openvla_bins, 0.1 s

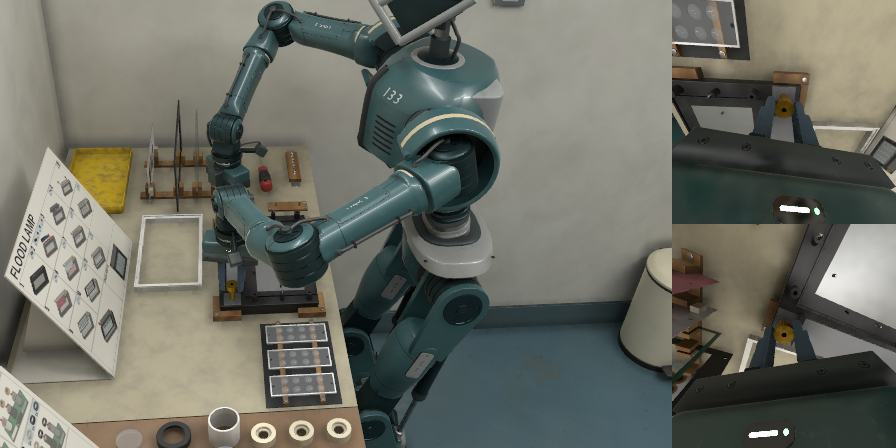R -253 -44 1808, -5 80 60, 67 47 -57, 25. L -216 125 1580, -7 81 59, -100 -9 -1, 24. Base. Camera 1124, 7 -80 -59

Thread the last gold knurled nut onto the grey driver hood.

130 127 128 128 128 128 30 128 128 128 128 128 128 29 128 128 128
